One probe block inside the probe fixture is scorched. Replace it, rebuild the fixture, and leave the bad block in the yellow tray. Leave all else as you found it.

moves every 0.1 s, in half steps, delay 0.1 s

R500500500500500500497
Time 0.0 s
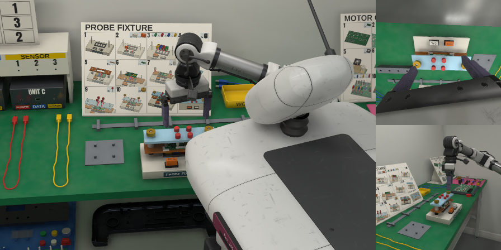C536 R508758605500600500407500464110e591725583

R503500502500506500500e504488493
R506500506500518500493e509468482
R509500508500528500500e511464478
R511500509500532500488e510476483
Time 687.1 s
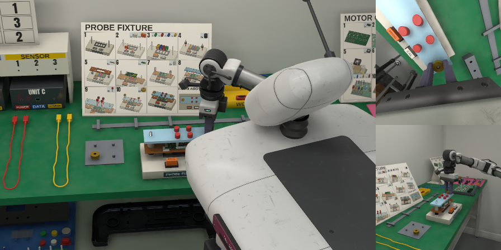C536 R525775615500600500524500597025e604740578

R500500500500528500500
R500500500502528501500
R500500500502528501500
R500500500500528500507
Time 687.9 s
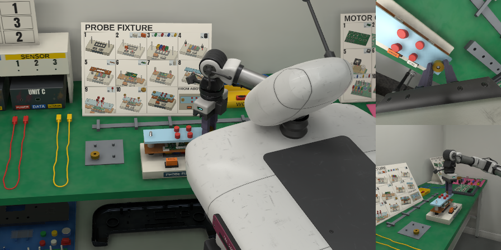C536 R525775615500600501560500580026e605737577

R499500502500528500500
R500500500500528500500
R500500500500526500500
R500500500500526500500
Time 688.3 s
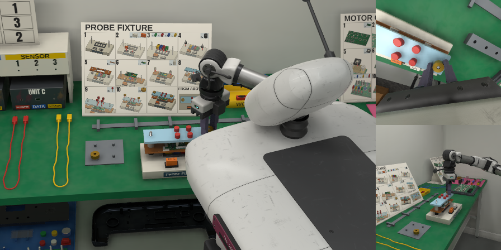C536 R525775615500600500575500567026e605735577

R500500500500532500500
R500500500500550500507
R500500500502570501500
R500500500503580499500
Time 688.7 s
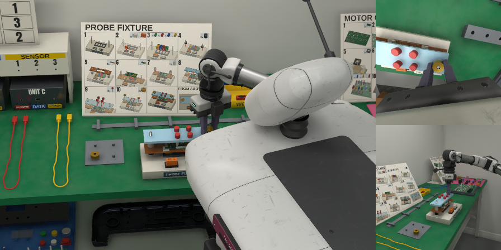C536 R525775615500600500590500545026e605733576

R500500500500582500507
R500500500500582500500
R500500500500576500500
R501500498500556500507
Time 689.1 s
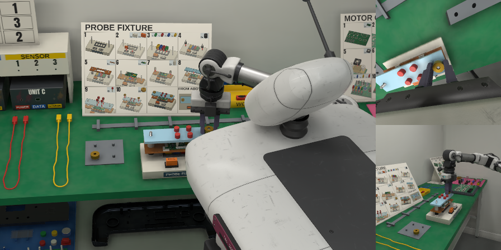C536 R525775615500600501599500486026e605728574

R500500500500536500500
R500500500500528500500
R500500500500528500500
R500500500500528500500
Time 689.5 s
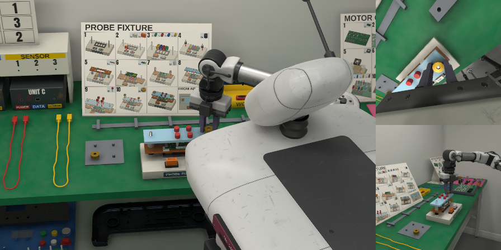C536 R525775615500600501590500456026e605725573

R500500500500528500500
R502500501500528500500
R502500501500528500500
R500500500500524500500
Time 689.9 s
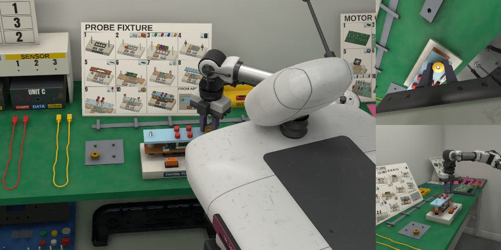C536 R525775615500600501579501438026e604723572

R500500500500514500500
hold
hold
R500500500500500500514
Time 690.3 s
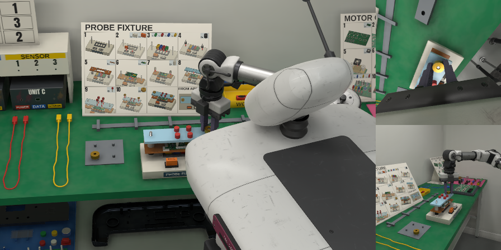C536 R525775615500600501571501430026e604721572

R500500500500500500513
hold
hold
hold
hold
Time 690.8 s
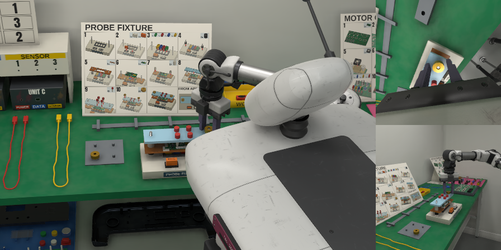C536 R525775615500600501571501430039e604721572

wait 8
R500500500500494500500
R500500500500472500500
R500500500500450500500
R500500500500438500500
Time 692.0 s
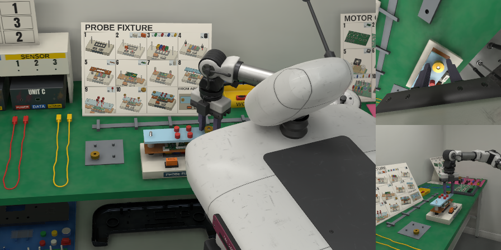C536 R525775615500600501580501440039e604722572

R500500500500436500500
R500500500500438500500
R500500500500438500500
R498500499500438500500
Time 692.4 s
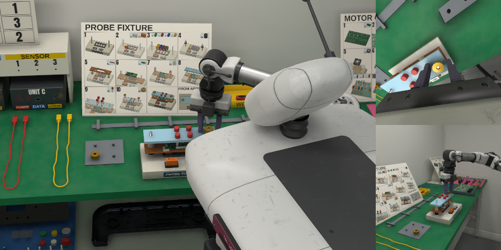C536 R525775615499600501599501483039e605726573

R500500500501438498500
R500500500501438498500
R500500500500438500500
R500500500500438500500
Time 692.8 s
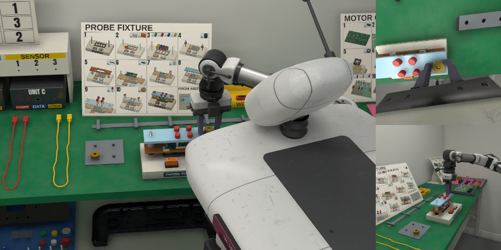C536 R525775615500600501596500529039e605730575

R500500500500438500500
R500502500498438499500
R500500500498438499500
R500500500500438500500
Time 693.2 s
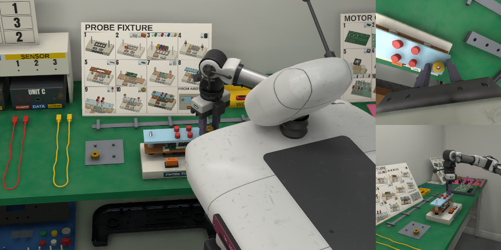C536 R525775615500600500572500569039e605734576

R500500500500438500500
R500500500500438500500
R500500500500438500500
R500500500500438500500
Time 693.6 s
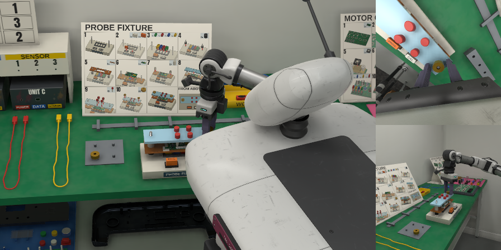C536 R525775615499600500534500594039e605737577

R500500500500438500500
R500500500500438500500
R500500500500438500500
R500500500501438498500
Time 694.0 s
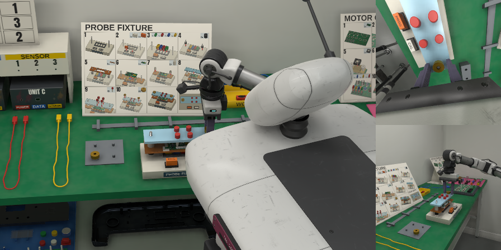C536 R525775615499600500488500599039e604740578

R500500500501438498500
R500500500500438500500
R500500500500438500500
R500500500500444500500
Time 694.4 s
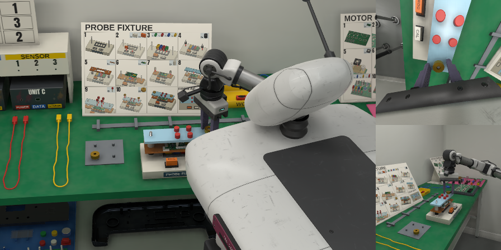C536 R525775615500600500445500583039e604742579

R500500500498466499500
R499500502498488499500
hold
hold
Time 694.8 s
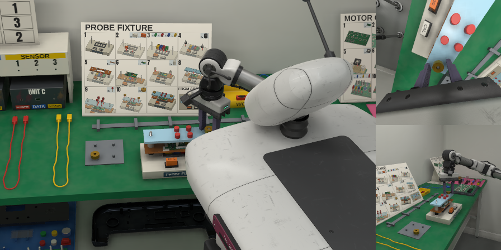C536 R525775616500600499428501570039e603744579

R501500498
hold
hold
R500500500500500500497
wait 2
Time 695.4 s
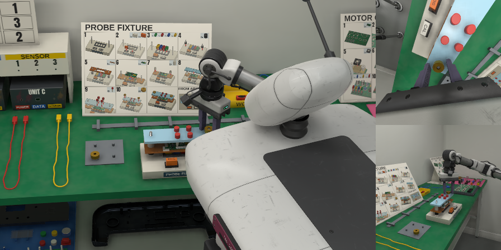C536 R525775615500600500429501570039e603744579

hold
R500500500500500500497
hold
R500500500500500500497
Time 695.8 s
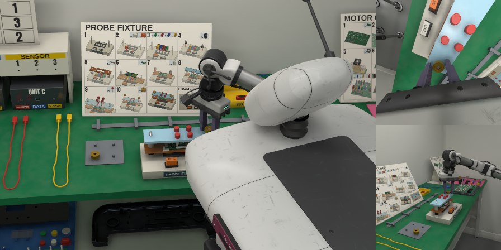C536 R525775615500600500429501570033e603744579

hold
R500500500500500500497
hold
R500500500500500500497
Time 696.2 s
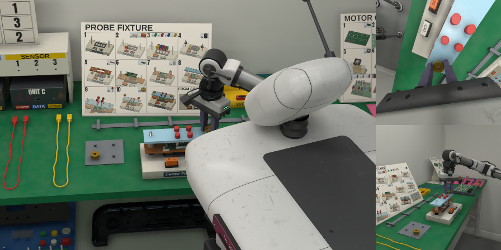C536 R525775615500600500429501570026e603744579

hold
R500500500500500500497
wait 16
R500500500500508500500
R500500500500536500500
R500500500502566501500
R500500500502578501500
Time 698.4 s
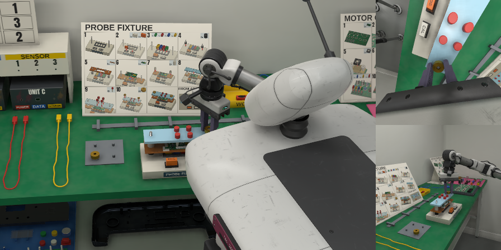C536 R525775615500600499437501578026e604743579

R500500500500580500497
R500500500500582500500
R500500500500576500500
R500500500500556500500
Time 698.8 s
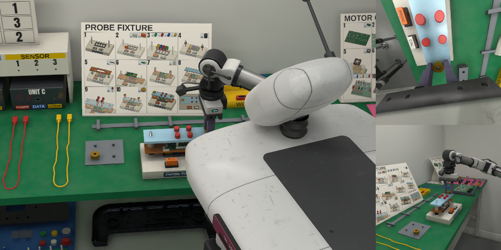C536 R525775615500600500491500600027e604739578

R500500500502538501507
R500500500502528501507
R500500500500526500507
R500500500500526500500
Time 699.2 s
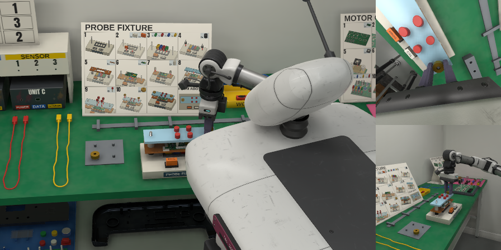C536 R525775615500600501523499597025e605737577

R500500500500528500500
R500500500500528500500
R500500500500528500500
R500500500500528500500
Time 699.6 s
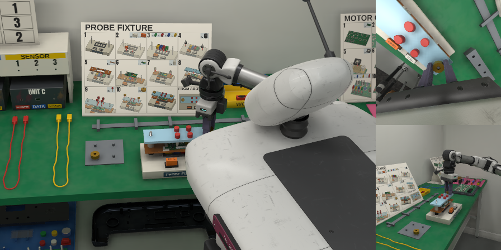C536 R525775616500600500542500591026e605735577

R500500500500528500507
R500500500500528500500
R500500500502528501500
R500500500502528501500
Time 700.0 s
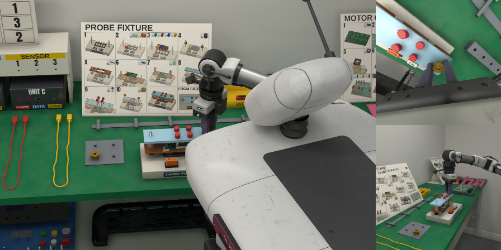C536 R525775616500600500559500581026e605733576

R500500500500528500500
R500500500500526500500
R500500500500526500500
R500500500500526500500
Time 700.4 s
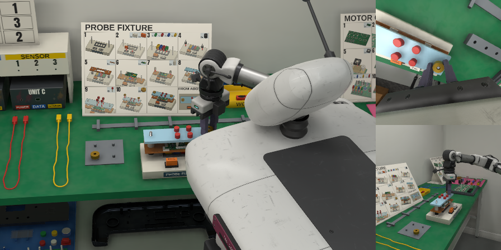C536 R525775616500600501574500567026e605732575

R500500500500532500500
R500500500500552500507
R500500500500570500500
R500500500500578500500
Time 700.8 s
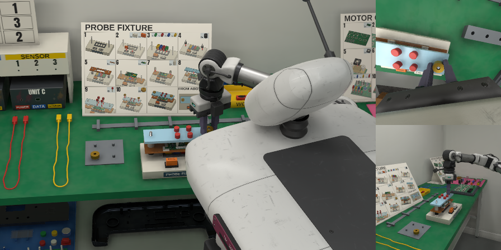C536 R525775616500600501590500544026e605729575

R501500498502580501507
R500500500502582501500
R500500500500576500500
R500500500500556500507
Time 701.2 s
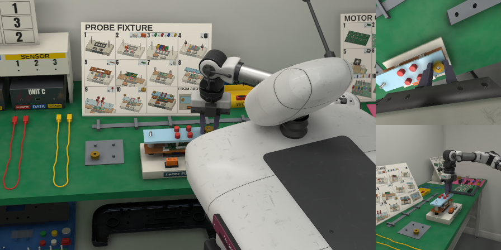C536 R525775616500600501599501487026e605724573

R500500500500538500507
R500500500500530500500
R500500500500528500500
R500500500500526500500
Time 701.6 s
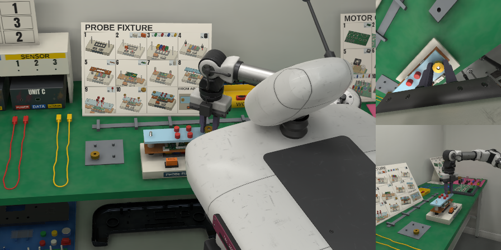C536 R525775616500600501590501455025e604720571

R500500500500526500500
R500500500500528500500
R500500500500528500500
R500500500500524500500
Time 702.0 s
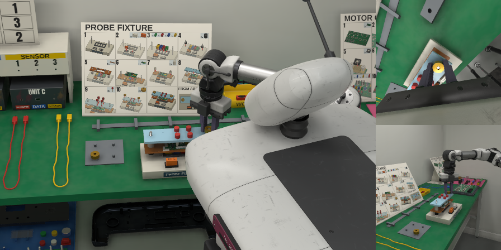C536 R525775615500600501579500439025e604718571

R500500500500516500500
hold
hold
R500500500500500500515
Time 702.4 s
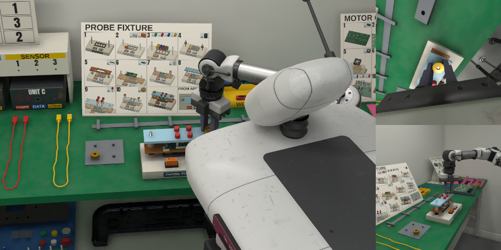C536 R525775615500600501571500430025e603717570

R500500500500500500513
hold
hold
hold
hold
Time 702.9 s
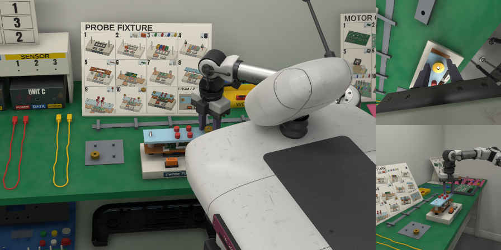C536 R525775615500600501571500430038e603717570

hold
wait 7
R500500500500494500500
R500500500500472500500
R500500500500448500500
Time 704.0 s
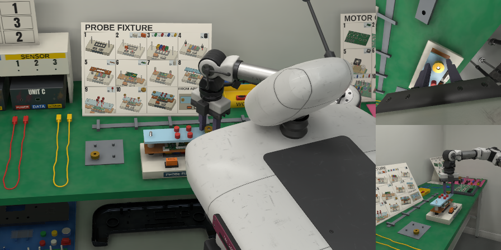C536 R525775615500600501574500433038e603717570

R500500500500438500500
R500500500500438500500
R500500500500438500500
R498500499500444500500
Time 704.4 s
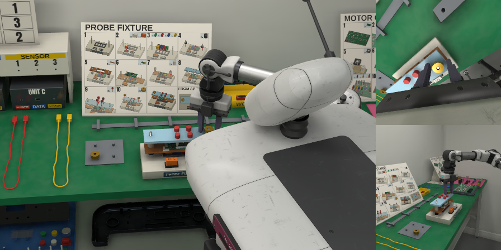C536 R525775615500600501596500472038e604721572

R498500499500466500500
hold
hold
hold
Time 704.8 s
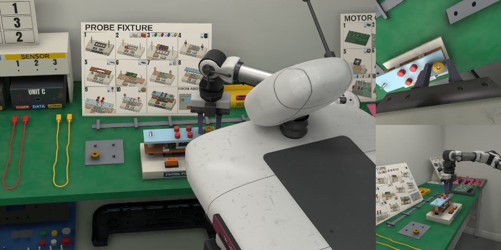C536 R525775615500600501600500493038e605724573

hold
R499500502
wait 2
R502500501500500500493
hold
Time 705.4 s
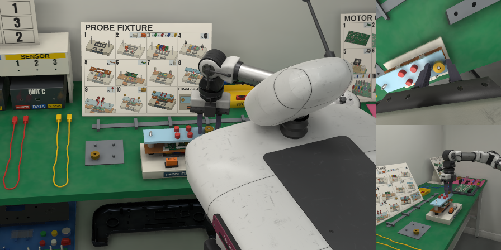C536 R525775616500600501600500492038e604724573

R500500500
R498500499500500500504
R500500500500500500493
R500500500
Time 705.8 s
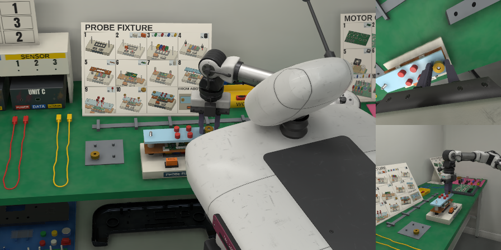C536 R525775616500600501600500492031e605724573

hold
R500500500500500500493
hold
R500500500500500500493
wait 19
R500500500500502500500
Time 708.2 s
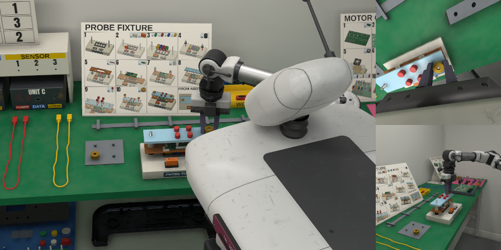C536 R525775616500600501600500492025e605724573

R500500500500510500500
R500500500500518500500
R500500500500520500504
R500500500500516500500
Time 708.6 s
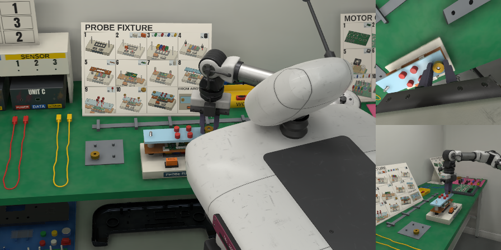C536 R525775616500600501599500485026e605723572

R500500500500512500500
R500500500500510500500
R500500500500508500500
R498500499500508500500
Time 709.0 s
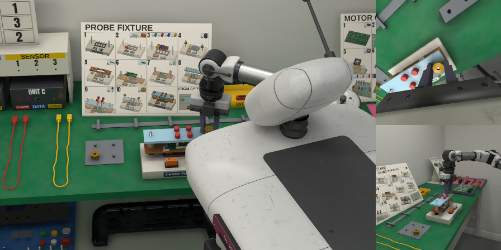C536 R525775616500600501597500477026e604722572

R498500499500508500500
R500500500500508500500
R500500500500508500500
R500500500500510500500
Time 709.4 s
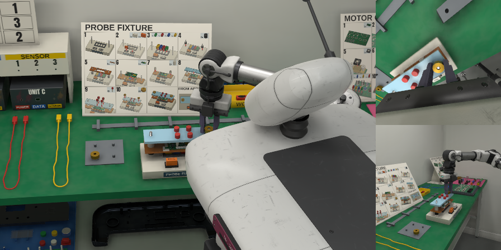C536 R525775616500600501596500472026e604722572

R500500500500514500500
R500500500500520500500
R500500500500522500500
R500500500500522500500
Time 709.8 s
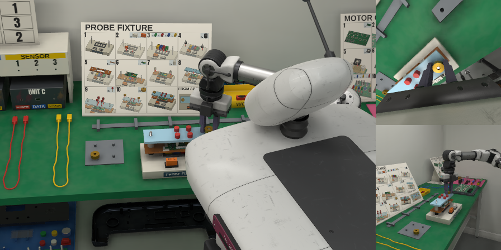C536 R525775616500600501592500461026e604721571

R500500500500520500500
R500500500500520500500
R500500500500520500500
R500500500500520500500
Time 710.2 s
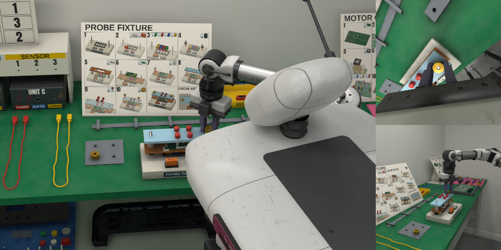C536 R525775616500600501585500448025e604719571

R500500500500520500504
R500500500500522500500
R500500500500522500500
R500500500500520500500
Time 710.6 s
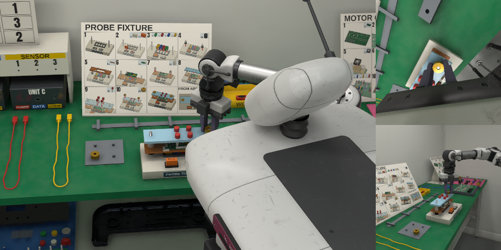C536 R525775616500600501577500436024e604717570

R500500500500514500500
hold
hold
R500500500500500500514e489464487
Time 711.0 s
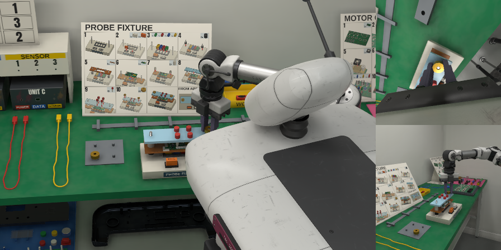C536 R525775616500600501571501430024e603716570

Re484450481
hold
hold
hold
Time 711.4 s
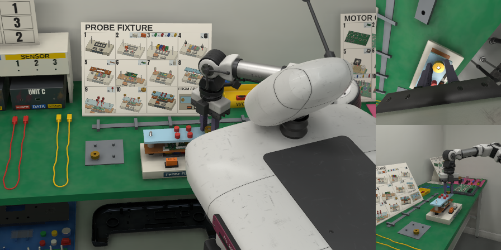C536 R525775616500600501571501430037e601710567

hold
hold
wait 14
R500500500500488500500e506520509
R498498499500476500500e513542517
